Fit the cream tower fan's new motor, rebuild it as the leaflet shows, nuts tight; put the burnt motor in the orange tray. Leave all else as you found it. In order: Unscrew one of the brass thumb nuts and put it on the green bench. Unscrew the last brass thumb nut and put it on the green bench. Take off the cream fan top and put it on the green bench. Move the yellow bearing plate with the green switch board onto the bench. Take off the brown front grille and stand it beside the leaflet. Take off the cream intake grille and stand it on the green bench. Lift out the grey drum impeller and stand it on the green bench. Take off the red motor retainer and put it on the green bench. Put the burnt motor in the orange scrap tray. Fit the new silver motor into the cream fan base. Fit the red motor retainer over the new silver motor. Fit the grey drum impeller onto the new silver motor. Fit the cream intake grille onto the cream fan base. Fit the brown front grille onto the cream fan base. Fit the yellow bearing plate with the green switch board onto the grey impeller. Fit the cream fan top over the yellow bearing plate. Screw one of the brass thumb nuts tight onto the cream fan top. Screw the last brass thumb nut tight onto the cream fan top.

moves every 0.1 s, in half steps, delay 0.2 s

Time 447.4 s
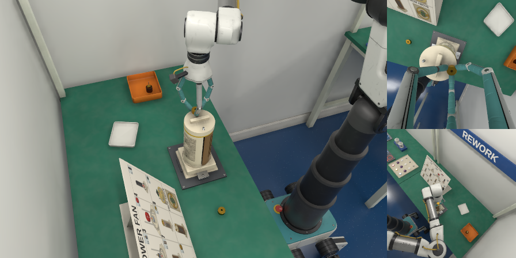C551 R504685416500600499486501599018t500485699i514509699m487508699e535611503

R503496499500482500500t500499500i500500501m500500501
R503498499500444500500i501500500m499500500
R504498499500404500500t500499500i501500500m499501500e501488504
R504498499500374500500t500499500i501500499m498501499
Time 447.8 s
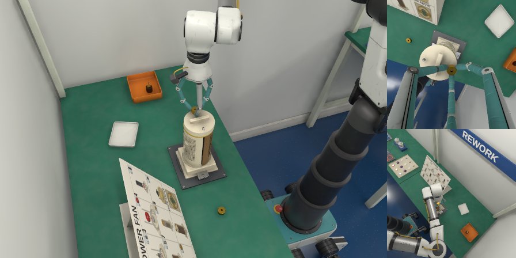C551 R504685416500600499480501598021t500483699i515510700m486509700e535611503

R503498499499362502500t500498499i501500499m498502499
R503498497499360502500t500498500i501500499m498502500
R503498499499358502500t500499500i501500499e501486504
R503496499499358502500i501500500
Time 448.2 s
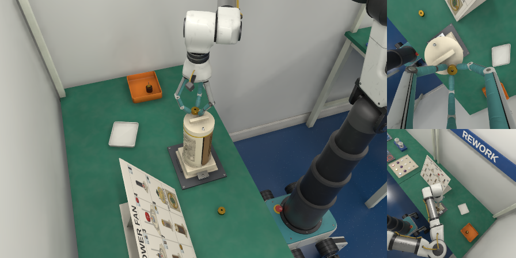C551 R504685416501600499422501562026t500481698i517511699m484510699e535609503

R503496499500358500500t500499500m498500500
R503498499500358500500t500498501
R503498499500358500500i501500500e499490502
R503498499499358502500
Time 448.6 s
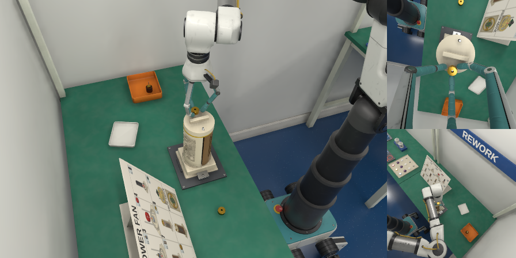C551 R504685416501600499403501475029t500480699i518511699m482511699e534607503

R503496499499358502500
R505498498499358502500
R503498497500358500500e499490502
R503498497500358500500i501500501
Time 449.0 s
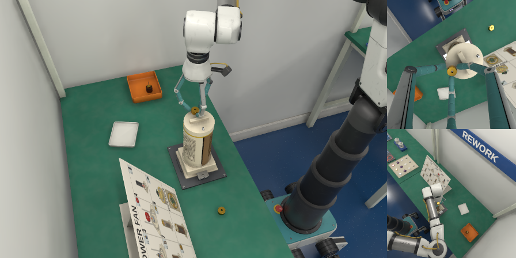C551 R504685417501600499444500417030t500478700i518511699m481511699e534606503

R501496498499358502500
R503498499499358502500e501486504
R503498499499358502500
R503498499499358502500
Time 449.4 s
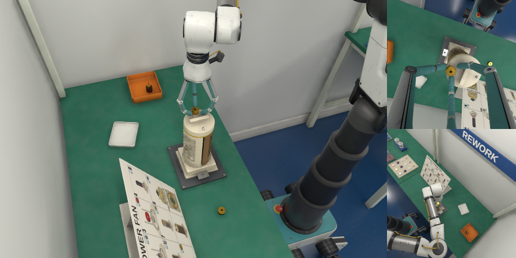C551 R504685416501600499533499406031t500478700i519511700m481511699e534604503

R503498497499358502500
R503496499499358502500
R504496499499358502500e501492503
R504498499501358503500
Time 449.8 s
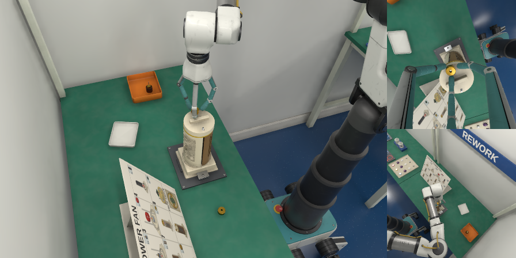C551 R504685416501600499587499451030t500478700i519511700m482510699e533603503

R503498497501358503500
R503498497499358502500e500490500
R503498497500358500500
R503498499500358500500
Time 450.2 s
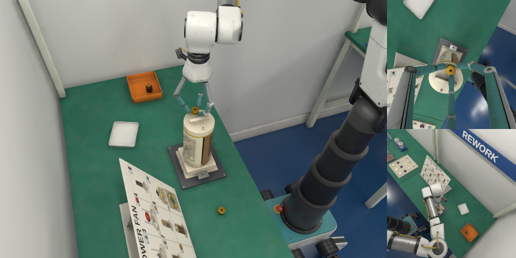C551 R504685416500600500595500531030t500478700i519511700m482510699e533602503

R503498499499366502500
R503496499499404502500
R503496499500448500500
hold
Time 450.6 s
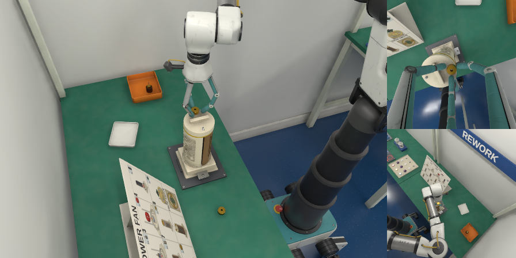C551 R504685416500600500544500590030t500478700i519511700m482511699e533601502

R503498499
hold
hold
hold
R503498499499502502500t500503500i497498500m502499500
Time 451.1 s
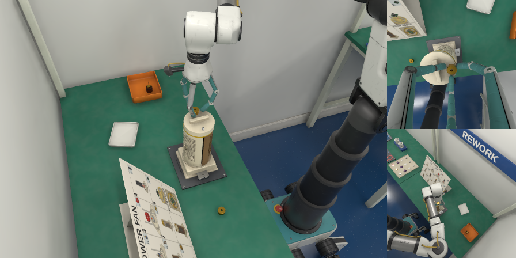C551 R504685416501600500531500595030t500478700i519511700m482511699e533600502

R503498499499504502500t500505500i495497500m504498500
R503498499500506500500t500506500i495497500
R503498499500510500500t500501500i495497500m504498501
R503498497500518500500i499500499m504498500e501496503
R505498498500534500500m505497500
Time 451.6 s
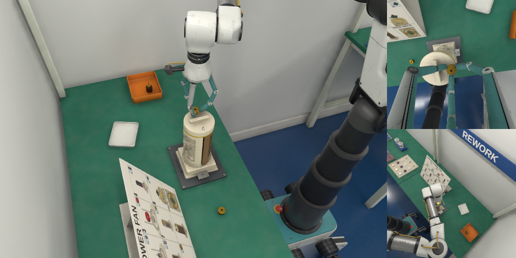C551 R504685416500600499533501594023t500482700i516509700m485509699e533601503

R505498498500566500500t500505498i493496497m504497498
R503498499500600500500t500512496i484491495m511493495
R503498499501626498500t500515495i479489493m515490493e503506503
R503496499501636498500
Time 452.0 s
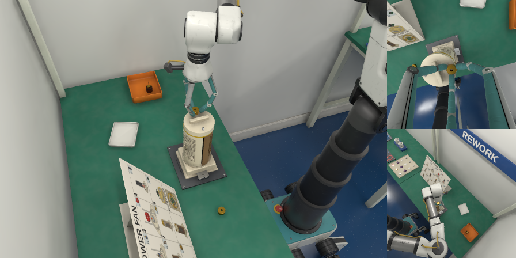C551 R504685416500600499556500583020t500482699i516508700m488508700e533601503

R504496499501638498500i482491494
R504498499502640501500
R504498499502640501500e502504505
R504498499502640501500t500515495i481490493m516490493
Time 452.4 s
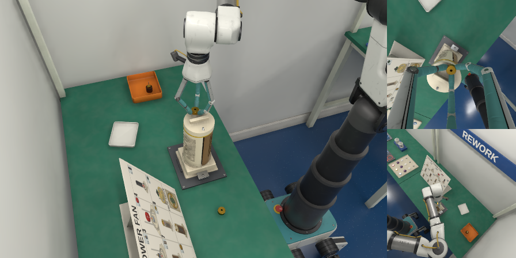C551 R504685416501600499595500530019t500483699i514508700m488507699e533602503

R504496499501640498500
R504496499501640498500t500517495i480488492m519489492
R504498499501640498500t500515495i482489493m517490493
R504498499500640500500t500516495i480488492m519489492e504504506
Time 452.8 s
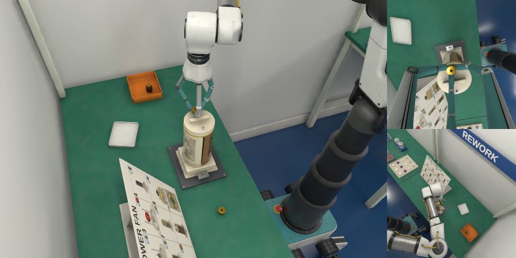C551 R504685416500600500587500451019t500483699i514508700m487507699e533603503

R504498499500640500500t500518494i478486491m522488491
R506498500500640500500t500519494i477486490m523487490
R506498500501638498500
R506498500501638498500
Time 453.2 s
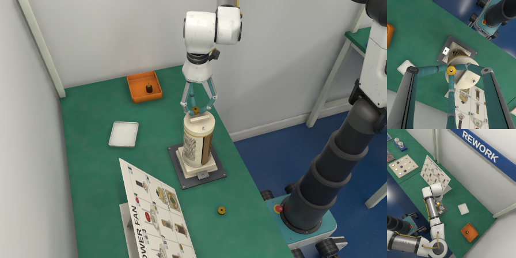C551 R503685416500600500525500403018t500483699i514508700m487507699e533604503

R507498498501640498500e504506506
R507498498501640498500
R507498498500640500500
R507498498500640500500
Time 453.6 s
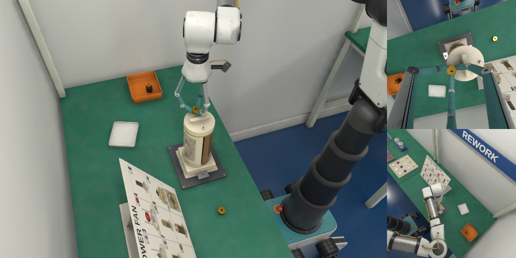C551 R503685417500600500447500415018t500484699i513509700m487508699e534606503

R508498496500640500500
R506498496501638498500e503506503
R506498496501638498500
R506498496501638498500
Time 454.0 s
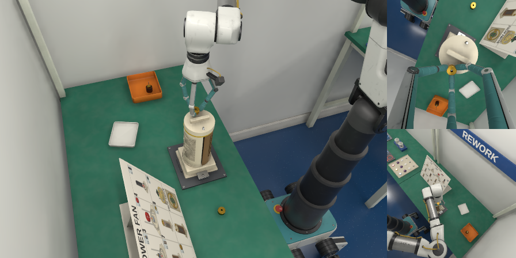C551 R504685417500600499402500480018t500485699i514509700m488508699e534608503

R506498496500640500500
R505498498500640500500
R505498498500640500500e505508504
R505498498500632500500
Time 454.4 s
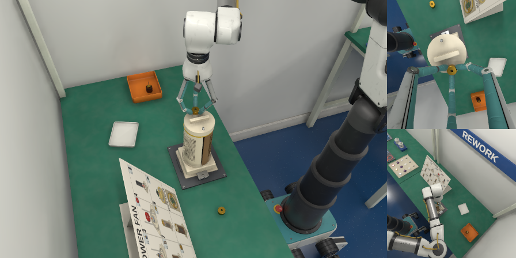C551 R504685417501600500418501557018t500485699i514509700m488508699e535609503

R505496498500594500500
R505496498500552500500t500517494m521485490
hold
hold
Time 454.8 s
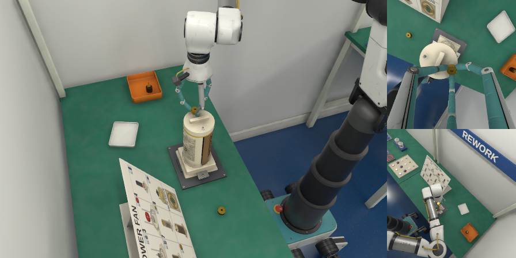C551 R504685417500600500478500598018t500484699i515508700m489508699e535611503

hold
hold
R505498498500494500500t500509497i487492495m511492495
R505498498500482500500t500499500i500500501m500500501
R505496498500444500500i501500500m499500500
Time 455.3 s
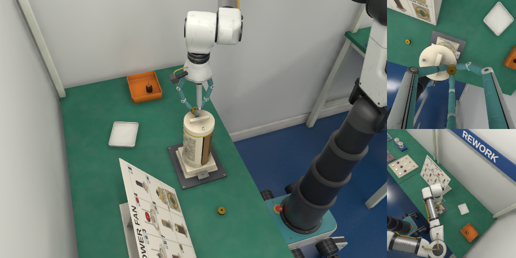C551 R504685417500600500486500599018t500484699i515508700m488508699e535611503

R505496498500402500500t500499500i501500500m498501500
R503498499500374500500t500498500i501500499e501488504
R503498499500362500500t500497500i501499499m498502500
R503498499500360500500i502500499m497502500
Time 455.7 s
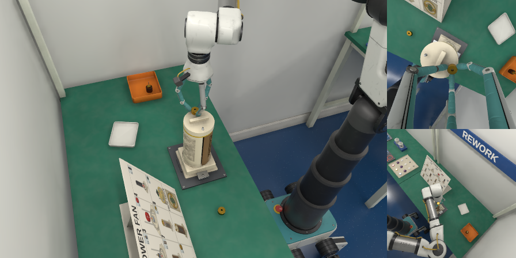C551 R504685417500600500461500592023t500483699i518511701m487509700e535611503

R503498499499358502500e502486507
R503498499499358502500
R501496498499358502500t500499500m498501500
R503498499500358500500i499500500m498500500
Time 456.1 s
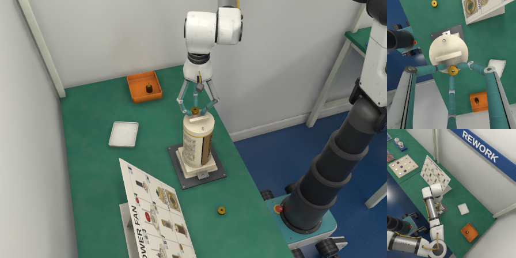C551 R504685417500600500407501536029t500480699i520511700m484511700e535609503

R501496498500358500500t500499500
R503498499500358500500e501490504
R503498497500358500500i501499500
R505498498500358500500
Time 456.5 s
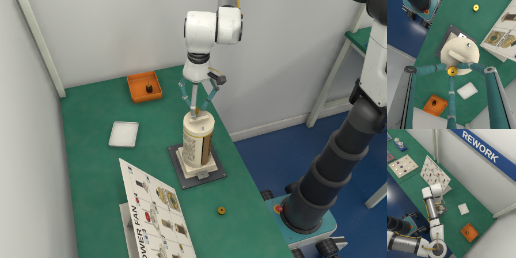C551 R504685417500600499410500455030t500479699i518512700m482511700e534607503

R505498498500358500500e499488502
R503498497499358502500i503501501
R503498499499358502500
R503498499499358502500i500501500
